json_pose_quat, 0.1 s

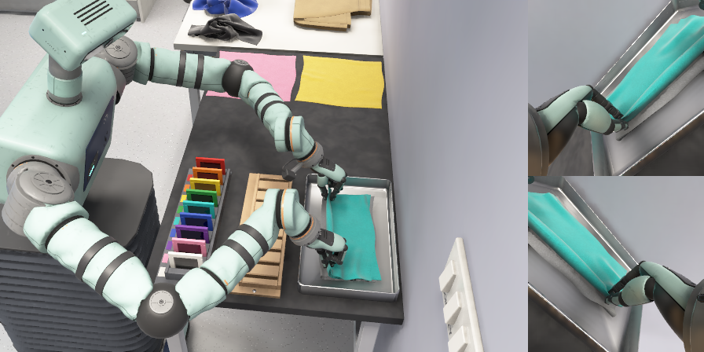R 656 -150 28, 4 0 -100, 100 1 4, 0, tips 12 33 106, 14 43 105, 6 38 53. L 656 45 28, 4 0 -100, -100 -1 -4, 0, tips 12 -30 106, 15 -42 105, 6 -37 52. Base. Camera 594 -870 973, -8 71 -70, 99 10 0
{"right": {"position": [0.656, -0.150, 0.028], "rotation": [0.014, 0.704, 0.710, 0.013], "gripper": 0.000, "thumb": [0.012, 0.033, 0.106], "index": [0.014, 0.043, 0.105], "middle": [0.006, 0.038, 0.053]}, "left": {"position": [0.656, 0.045, 0.028], "rotation": [0.011, -0.710, 0.704, -0.013], "gripper": 0.000, "thumb": [0.012, -0.030, 0.106], "index": [0.015, -0.042, 0.105], "middle": [0.006, -0.037, 0.052]}, "base": [0.000, 0.000, 0.000]}

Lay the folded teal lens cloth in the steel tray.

{"right": {"thumb": [0.013, 0.046, 0.102], "index": [0.016, 0.032, 0.101], "middle": [0.006, 0.037, 0.054]}, "left": {"position": [0.656, 0.045, 0.029], "rotation": [0.012, -0.710, 0.704, -0.012], "thumb": [0.013, -0.043, 0.101], "index": [0.016, -0.033, 0.102], "middle": [0.006, -0.037, 0.053]}}
